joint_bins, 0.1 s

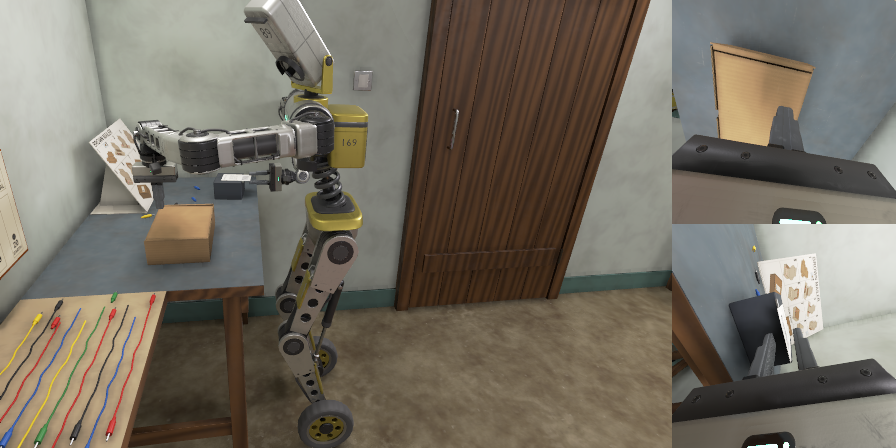R joints 22 83 -119 104 85 96 69, 229 -412 74, 99 11 1, -1 0 100, 26. L joints 87 26 -90 87 87 -88 -28, 482 95 167, 0 0 -100, 100 2 0, 0. Torso joints 449. Base. Camera 193 1317 657, -17 -89 -41, -99 16 5

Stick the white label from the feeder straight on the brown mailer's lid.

129 127 127 128 128 128 128 60 128 128 128 128 128 128 128 0 128 128 128 128
